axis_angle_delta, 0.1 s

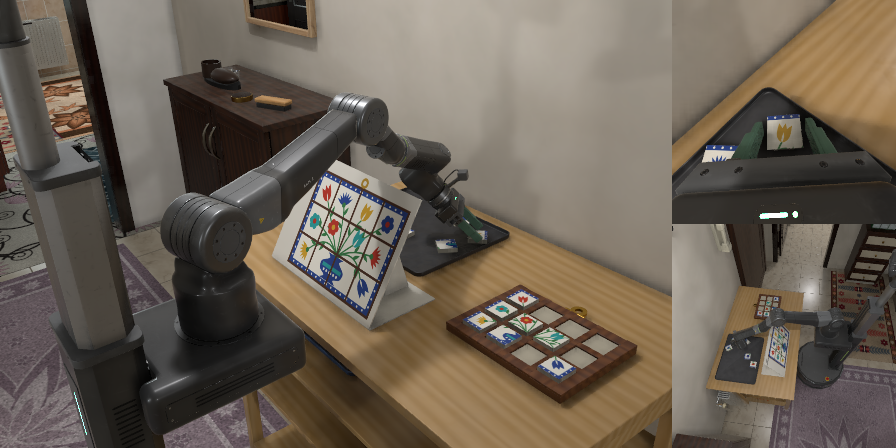R 849 91 28, 48 -51 -71, -73 -68 -1, 60. Base. Camera -317 -1002 854, 49 75 -45, 82 -57 -6

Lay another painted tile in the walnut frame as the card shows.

position: 0.1 0.0 -0.1; gripper: 2.0
base: 0.0 0.0 0.0
